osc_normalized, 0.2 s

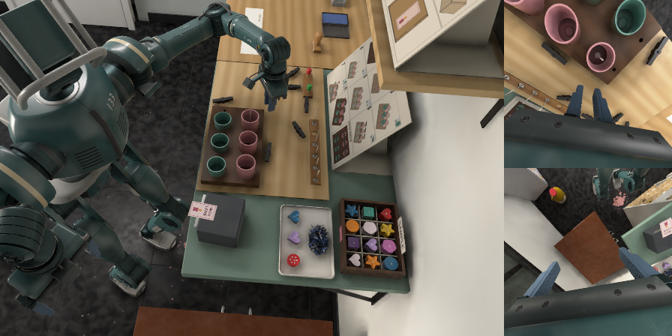R 356 -322 317, 0 0 -100, 0 100 0, 110. L 410 392 131, 0 0 -100, -76 65 0, 19. Base. Camera 719 -362 1031, -23 49 -84, 88 48 4

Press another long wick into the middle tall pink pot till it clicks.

[0.000, 0.000, 0.000, 0.000, 0.000, 0.000, -1.00, 0.217, 0.168, 0.003, -0.007, -0.009, 0.014, 0.65, 0.000, 0.000, 0.000]
